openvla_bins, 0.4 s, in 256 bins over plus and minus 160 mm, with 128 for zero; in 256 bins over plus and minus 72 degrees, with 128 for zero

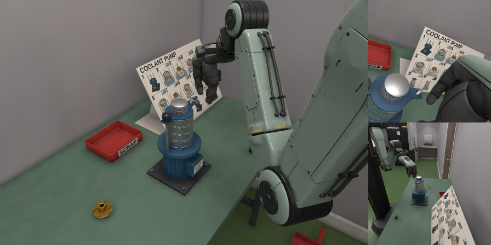R 58 -81 764, 0 81 58, -40 -53 75, 18, tips 20 31 148, 20 83 150, 8 53 90, -13 48 79. Camera 678, 1 -82 -58

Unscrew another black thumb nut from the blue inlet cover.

65 142 101 128 138 135 40 128 128 128 128 128 128 128 128 128 128 128 128
